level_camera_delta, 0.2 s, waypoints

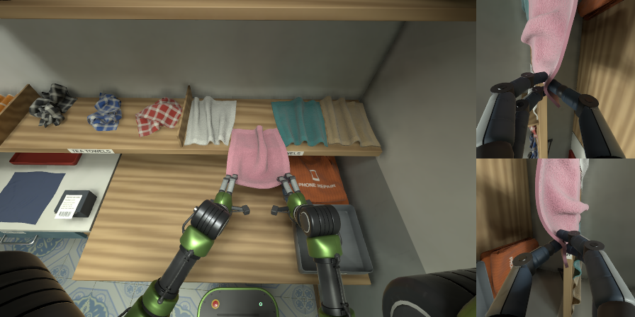R 155 662 370, -22 32 92, -7 -95 31, 0, tips 0 4 142, 12 10 148, -12 20 143. L -22 662 371, 23 33 92, -8 94 -32, 0, tips 0 -4 142, 12 -20 143, -12 -10 149. Base. Head 0 54. Camera 1013, 0 81 58, 100 0 0

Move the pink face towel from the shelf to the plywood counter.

R501515482500502500500t500526480i500465480m500495498 L495515483501498500500t500475480i500506498m500536479 B500500500 E500500
